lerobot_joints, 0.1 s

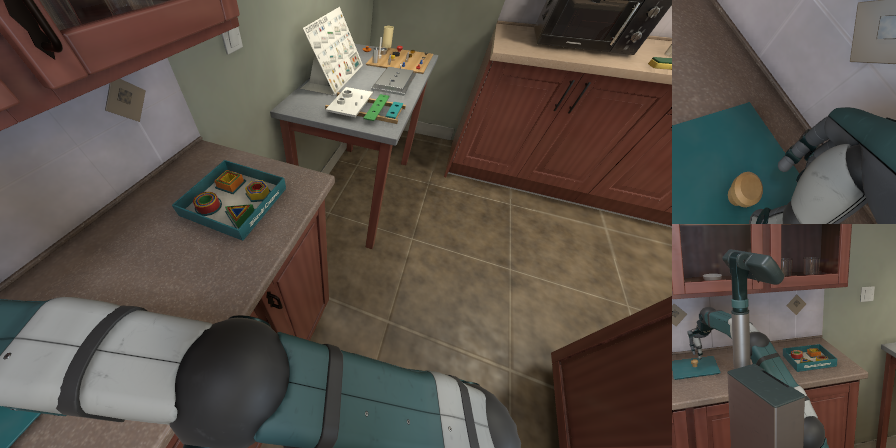R joints -91 47 46 50 0, 31 743 980, 0 0 -100, -2 100 0, 28, tips 16 17 125, 15 77 125, 6 44 75. Torso joints 478. Base. Head 6 50. Camera 15 181 1426, 64 7 -76, 11 -99 0
{"j1.pos": -91.0, "j2.pos": 46.9, "j3.pos": 45.6, "j4.pos": 50.4, "j5.pos": -0.1, "grip.pos": 29, "thumb_x.pos": 15.5, "thumb_y.pos": 17.0, "thumb_z.pos": 124.7, "index_x.pos": 15.3, "index_y.pos": 76.5, "index_z.pos": 125.5, "middle_x.pos": 6.4, "middle_y.pos": 43.6, "middle_z.pos": 74.6, "t1.pos": 478.1, "forward.pos": 0.0, "left.pos": 0.0, "turn_left.pos": 0.0, "pan.pos": 6.1, "tilt.pos": 49.7}

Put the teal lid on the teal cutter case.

{"j1.pos": -90.9, "j2.pos": 46.8, "j3.pos": 45.7, "j4.pos": 50.4, "j5.pos": -0.1, "grip.pos": 29, "thumb_x.pos": 15.4, "thumb_y.pos": 17.2, "thumb_z.pos": 124.7, "index_x.pos": 15.6, "index_y.pos": 76.5, "index_z.pos": 125.5, "middle_x.pos": 6.4, "middle_y.pos": 43.4, "middle_z.pos": 74.4, "t1.pos": 478.1, "forward.pos": -10.1, "left.pos": 0.0, "turn_left.pos": 0.0, "pan.pos": 6.1, "tilt.pos": 49.7}
